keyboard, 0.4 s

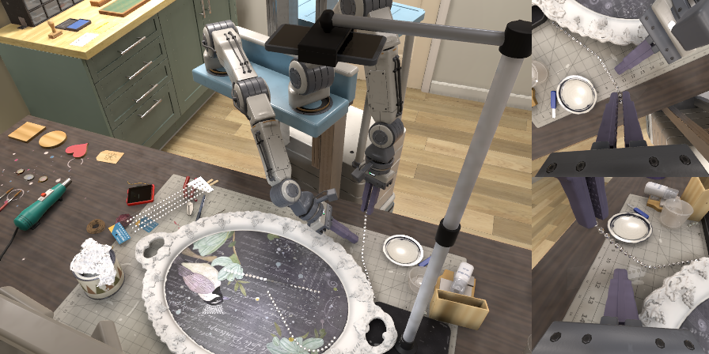R 194 955 754, 76 63 -14, -18 0 -98, 0. L 228 867 784, -9 99 -10, -73 0 69, 7. Camera 972, -4 68 73, 100 5 0

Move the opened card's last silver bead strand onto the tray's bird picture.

L> a4 r28 s18 i2 q2 l2 x7
